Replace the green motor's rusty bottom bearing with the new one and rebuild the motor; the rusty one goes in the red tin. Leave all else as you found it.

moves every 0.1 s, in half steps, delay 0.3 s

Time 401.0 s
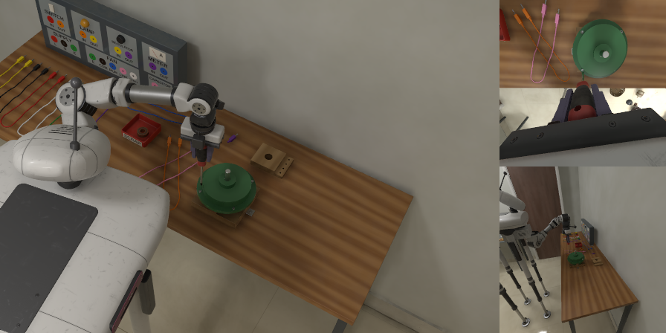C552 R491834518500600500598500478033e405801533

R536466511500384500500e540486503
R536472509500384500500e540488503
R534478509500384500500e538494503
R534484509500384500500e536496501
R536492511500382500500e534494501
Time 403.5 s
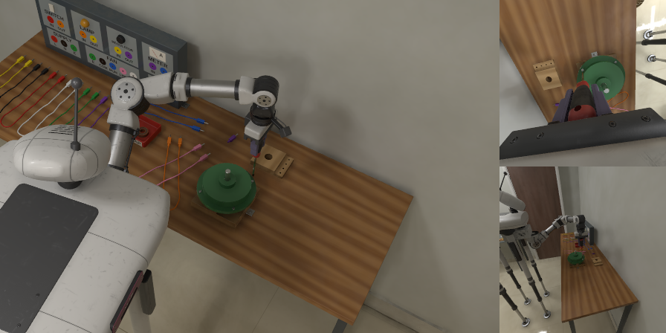C552 R530837529499600500451500413033e442794532

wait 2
R502510502
R502522502
R500528502500498500500
R498526502
R500520500
R502514500
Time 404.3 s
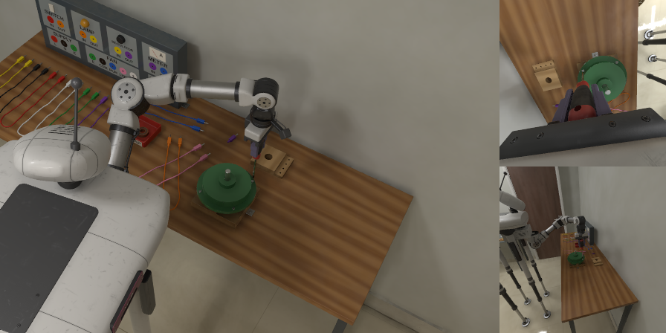C552 R530840529500600500451500413033e442795533

R500510500
R500508500500508498500
R500508500500548498500
R500508500500592500500
R500508500500616500500
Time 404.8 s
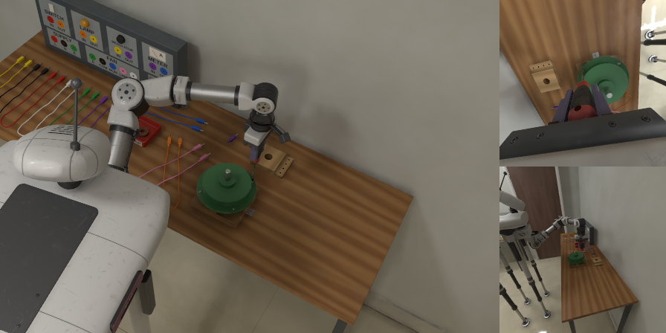C552 R530843529499600500452500412033e441796534

R500508500500620498500e506542518
R500508502500620498500e506540516
R500508502500620498500e506540514
R500508502500622498500
R500508502500622498500
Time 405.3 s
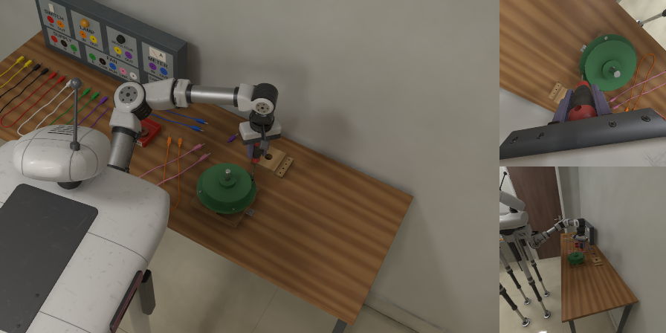C552 R530843529499600500402499478033e442802536

R500508502500620498500e496504502
R502508502502620498500
R502508502502622498500e494496500
R502508502500622498500e496502502
R502508502500620498500e498512504
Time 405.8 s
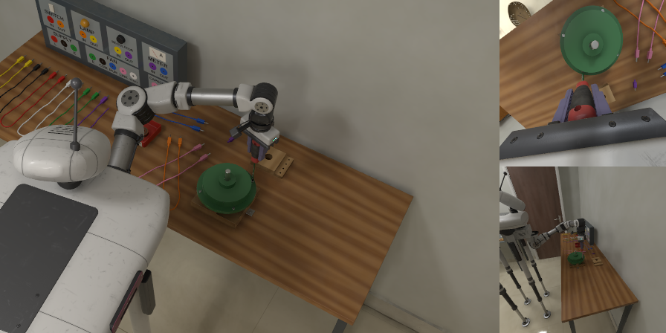C552 R530843529499600500434500575033e444809538

R502508502500620498500e496504502
R502508502500622498500e496504502
R502506502500622498500e496504502
R502506502500622498500e496500500
R504506502500620498500
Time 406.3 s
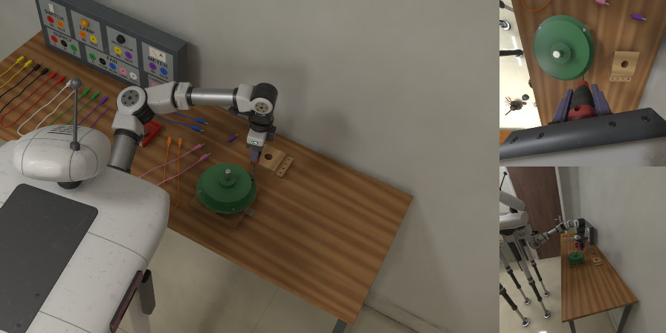C552 R529843529499600500534500594033e444809538

R504506502500620498500e496498500
R504506500500622498500e498498500
R502506500500622498500
R502506500500614498500e498500500
R502506500498574500500
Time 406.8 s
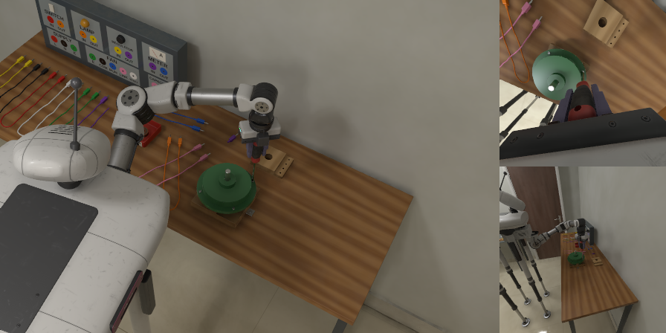C552 R530843530499600500599501515033e444808538

Re496492498
R502506500
hold
R500506500500502498500
R500498500500504498500
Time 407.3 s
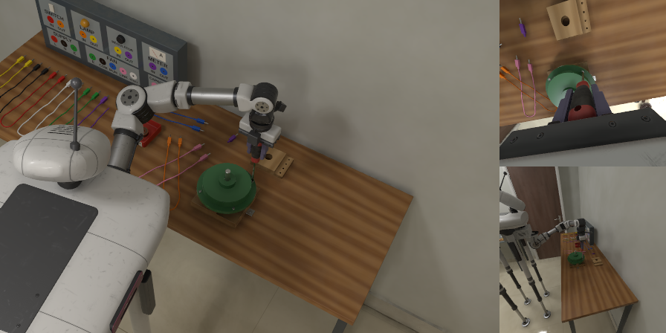C552 R530843530500600500588500452033e443807538

R502490500500498498500
R502490500500456500500
R500494500500408500500
R498498500500380500500
R498500500500376500500
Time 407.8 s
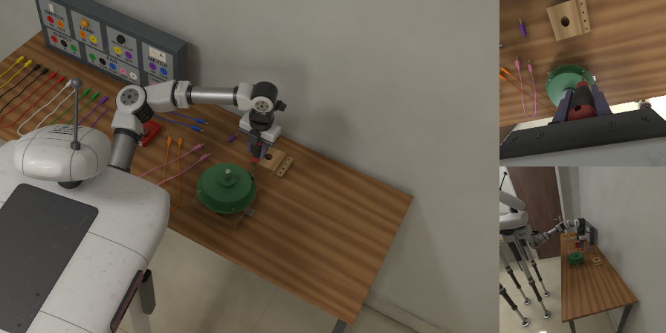C552 R530842530500600500589500454033e443807538

R498498500500376500500e492474490
R498498500498376500500e494488496
R500500498498374500500e498496498
R500502498500374500500e500502500
R500500498500376500500e500502500
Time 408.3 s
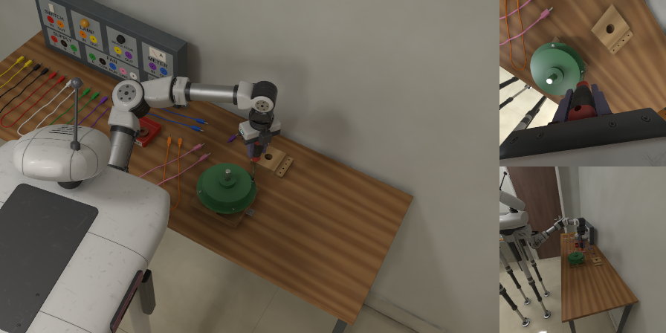C552 R530842530500600500584500555033e441800535

R500498498500376500500e500504502
R500500500500374500500e500500500
R502500500500374500500e502500500
R500500498500376500500e500490496
R500500498500376500500e502498500
